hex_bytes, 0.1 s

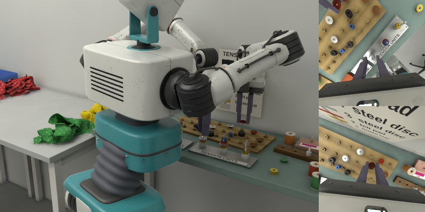R 325 517 1344, 1 100 1, 92 0 -39, 24. L 157 510 1221, 0 100 0, 23 0 -97, 33. Base. Camera 585, 0 33 95, 100 0 0

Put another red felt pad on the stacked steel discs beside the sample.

7158367A3800800800DC281976B7AB7FF8037D5BDD800800800
